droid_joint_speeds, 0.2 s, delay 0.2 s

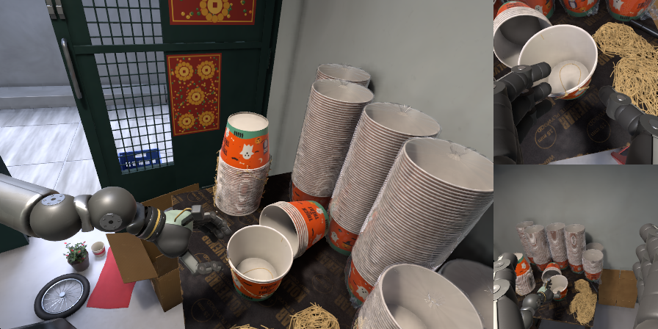R joints 51 23 -3 144 -84 -20 -161, 464 -13 769, 56 82 -7, 83 -56 0, 126, tips 0 -75 145, 23 74 147, 0 74 147, -23 74 147. L joints -5 -10 11 102 36 -38 62, 537 419 210, 59 51 -63, 50 -84 -22, 52, tips 0 35 145, 23 -34 147, 0 -34 147, -23 -34 147. Torso joints 917. Camera 738 102 716, -35 73 -59, 87 48 8

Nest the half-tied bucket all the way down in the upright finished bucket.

[0.01, 0.00, 0.00, -0.01, 0.00, 0.00, 0.01, 0.00, 0.000, 0.000, 0.000, 0.000, 0.000, 0.000, 0.000, 0.000, 0.000, 0.000, 0.000, 0.000, -0.72, 0.06, -0.33, 0.43, 0.05, 0.51, 0.68, 0.30, 0.000, 0.036, 0.001, 0.000, -0.035, 0.001, 0.000, -0.035, 0.001, 0.000, -0.035, 0.000, -0.003]
